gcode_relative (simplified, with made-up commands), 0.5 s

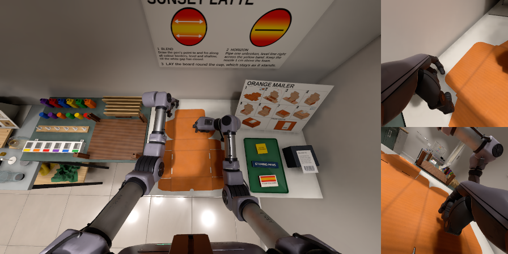R 480 -44 37, 6 37 -93, 18 91 37, 0, tips 21 44 80, 20 47 125, 5 44 74, -11 40 66, -27 37 59. L 612 99 37, -25 -13 -96, -91 38 18, 30, tips 16 -15 109, 24 -78 109, 5 -43 74, -11 -40 66, -27 -37 59. Base. Camera 216 -1 779, 36 -1 -93, -2 -100 0

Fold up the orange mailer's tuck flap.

T1 G91 G1 X4.6 Y17.5 Z-26.5 A0.2 B-0.9 C5.2 S0.0
T2 G91 G1 X21.8 Y-14.0 Z-15.2 A0.0 B0.0 C0.0 S30.3
